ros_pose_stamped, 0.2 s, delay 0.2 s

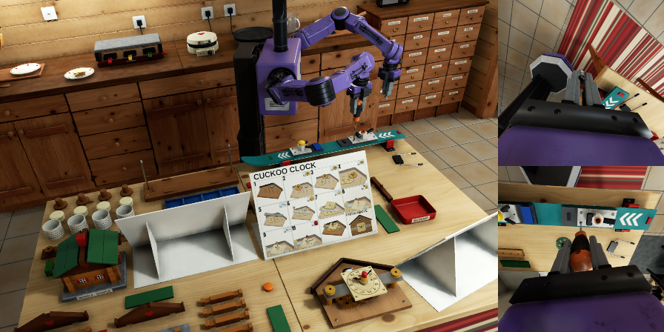R 378 -162 227, -1 3 -100, 79 61 1, 33. L 536 141 168, 0 0 -100, 70 -71 0, 12. Base. Camera 246 -1824 1078, -17 80 -57, 98 17 -6
right_pose: {position: {x: 0.3780, y: -0.1621, z: 0.2274}, orientation: {x: -0.441, y: -0.897, z: -0.010, w: 0.013}}
right_gripper: {position: 0.0326}
left_pose: {position: {x: 0.5357, y: 0.1408, z: 0.1684}, orientation: {x: -0.925, y: -0.380, z: -0.001, w: 0.001}}
left_gripper: {position: 0.0119}
base: {forward: 0.0000, left: 0.0000, turn_left: 0.000}

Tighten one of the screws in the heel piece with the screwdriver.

right_pose: {position: {x: 0.3779, y: -0.1624, z: 0.2256}, orientation: {x: -0.625, y: -0.780, z: -0.013, w: 0.014}}
right_gripper: {position: 0.0004}
left_pose: {position: {x: 0.5359, y: 0.1407, z: 0.1684}, orientation: {x: -0.925, y: -0.380, z: -0.001, w: 0.000}}
left_gripper: {position: 0.0000}
